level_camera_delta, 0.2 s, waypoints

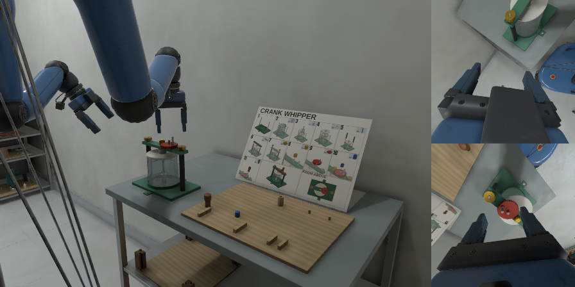R -147 227 1015, 1 100 5, -98 2 -19, 72. L -413 227 1121, 55 81 19, -20 35 -92, 94. Base. Camera 453, 0 27 96, 100 0 0

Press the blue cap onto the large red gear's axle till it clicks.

R520493473505546502466 L500500500 B500500500
